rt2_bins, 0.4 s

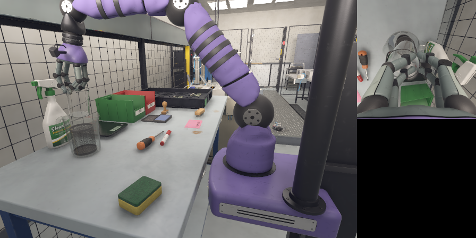R 663 69 241, 23 4 -97, 96 15 24, 0, tips 18 -7 147, 18 9 147, -18 8 146, -18 -10 146. Camera 104 611 339, 29 -91 -30, -96 -29 -2

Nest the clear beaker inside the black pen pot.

0 130 128 101 128 129 128 255 128 128 128 128 128 128 128 128 128 128 128 128
